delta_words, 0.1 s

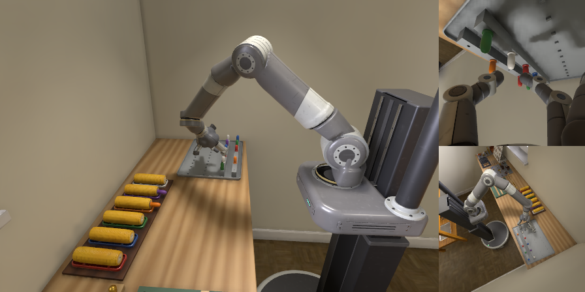R 3 551 1090, 44 77 46, -72 0 70, 27, tips 0 -26 176, 30 122 159, 0 24 178, -30 125 157. Base. Camera 660, 0 43 90, 100 -1 0

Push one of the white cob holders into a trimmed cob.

R right 2 down 4 away 1 tipaway 0 close 1t500501500i500504497m500500500r500500500 B500500500
